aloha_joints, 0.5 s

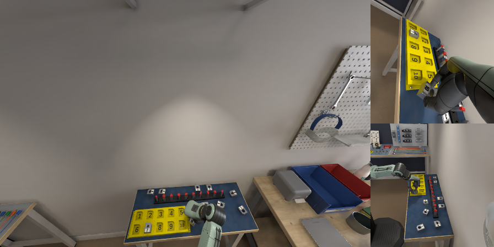R joints 29 -7 115 33 -93 -78, 446 -80 59, 10 -12 -99, 61 79 -4, 18, tips 20 31 148, 21 82 149, 8 54 76, -14 51 68. Torso joints 788. Base. Head -5 31. Camera 120 -7 921, 85 -7 -52, -8 -100 0
[0.515, -0.117, 2.001, 0.581, -1.629, -1.367, 0.15, 0.020, 0.031, 0.148, 0.021, 0.082, 0.149, 0.008, 0.054, 0.076, -0.014, 0.051, 0.068, 0.788, 0.000, 0.000, 0.000, -0.079, 0.549]

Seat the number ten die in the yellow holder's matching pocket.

[0.454, -0.071, 1.936, 0.659, -1.771, -1.621, 0.02, 0.023, 0.058, 0.140, 0.024, 0.056, 0.141, 0.008, 0.054, 0.076, -0.014, 0.051, 0.068, 0.788, 0.000, 0.000, 0.000, -0.079, 0.549]
